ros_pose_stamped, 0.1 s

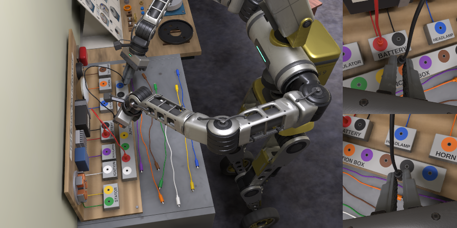R 549 -189 110, 48 27 -84, 39 -92 -7, 10. L 609 -16 111, 41 -36 -84, -57 -82 7, 10. Base. Camera 600 775 1174, -14 -58 -81, -97 24 -1
right_pose: {position: {x: 0.5485, y: -0.1893, z: 0.1098}, orientation: {x: -0.941, y: -0.180, z: -0.272, w: 0.089}}
right_gripper: {position: 0.0097}
left_pose: {position: {x: 0.6089, y: -0.0163, z: 0.1106}, orientation: {x: 0.918, y: -0.279, z: 0.257, w: 0.116}}
left_gripper: {position: 0.0104}
base: {forward: 0.0000, left: 0.0000, turn_left: 0.000}

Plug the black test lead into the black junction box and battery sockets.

right_pose: {position: {x: 0.5611, y: -0.1895, z: 0.0944}, orientation: {x: -0.932, y: -0.179, z: -0.306, w: 0.081}}
right_gripper: {position: 0.0004}
left_pose: {position: {x: 0.6355, y: -0.0345, z: 0.0951}, orientation: {x: 0.908, y: -0.277, z: 0.295, w: 0.113}}
left_gripper: {position: 0.0004}
